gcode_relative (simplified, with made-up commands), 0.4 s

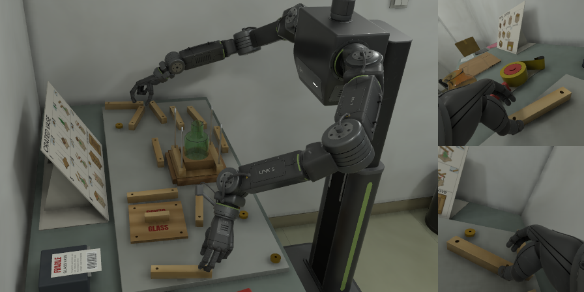R 602 -441 914, 26 28 -92, 90 -42 13, 36, tips 12 15 104, 20 64 105, 5 64 105, -9 34 56, -18 33 50. L 548 430 915, 35 -7 -93, -18 -98 0, 36, tips 12 -15 105, 20 -63 106, 5 -64 106, -9 -34 56, -18 -32 50. Base. Camera 770 1274 1788, -24 -82 -53, -97 25 5

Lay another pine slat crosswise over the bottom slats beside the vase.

T1 G91 G1 X0.9 Y-0.3 Z-13.5 A0.0 B0.0 C0.0 S36.3
T2 G91 G1 X0.0 Y0.0 Z0.0 A0.0 B0.0 C0.0 S36.3
